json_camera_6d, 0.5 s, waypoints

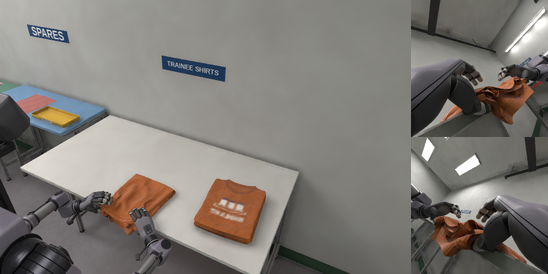R -340 389 1392, -56 -15 81, -17 -94 -29, 53, tips 15 12 124, 24 80 125, 5 81 125, -14 81 122, -35 82 111. L -484 347 1454, 94 29 17, -33 79 51, 55, tips 15 -11 125, 24 -80 125, 5 -80 126, -14 -80 122, -35 -82 109. Base. Camera 1900, 2 -85 -53
{"right": {"position": [-0.340, 0.389, 1.392], "rotation": [-0.808, 0.304, -0.504, -0.171, -0.941, -0.293], "gripper": 0.053, "thumb": [0.015, 0.012, 0.124], "index": [0.024, 0.080, 0.125], "middle": [0.005, 0.081, 0.125], "ring": [-0.014, 0.081, 0.122], "little": [-0.035, 0.082, 0.111]}, "left": {"position": [-0.484, 0.347, 1.454], "rotation": [-0.012, 0.535, -0.844, -0.334, 0.794, 0.508], "gripper": 0.055, "thumb": [0.015, -0.011, 0.125], "index": [0.024, -0.080, 0.125], "middle": [0.005, -0.080, 0.126], "ring": [-0.014, -0.080, 0.122], "little": [-0.035, -0.082, 0.109]}, "base": [0.000, 0.000, 0.000]}

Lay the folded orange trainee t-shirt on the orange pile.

{"right": {"position": [-0.339, 0.388, 1.390], "rotation": [-0.808, 0.304, -0.504, -0.171, -0.941, -0.293], "gripper": 0.039, "thumb": [0.015, 0.025, 0.123], "index": [0.023, 0.072, 0.125], "middle": [0.005, 0.074, 0.125], "ring": [-0.013, 0.072, 0.122], "little": [-0.036, 0.085, 0.110]}, "left": {"position": [-0.486, 0.346, 1.453], "rotation": [-0.012, 0.535, -0.845, -0.334, 0.794, 0.508], "gripper": 0.041, "thumb": [0.015, -0.019, 0.125], "index": [0.023, -0.073, 0.125], "middle": [0.005, -0.073, 0.125], "ring": [-0.013, -0.073, 0.122], "little": [-0.033, -0.074, 0.109]}, "base": [0.000, 0.000, 0.000]}
